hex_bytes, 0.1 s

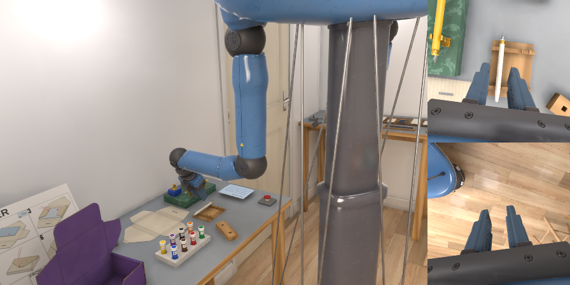R 533 561 1546, 0 100 0, 16 0 99, 26. L -95 617 1273, 27 89 38, 77 4 -64, 30. Base. Camera 697, -2 30 95, 100 7 0

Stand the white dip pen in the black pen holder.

800800800800800800BA57F98088117EF8087D0AE1800800800
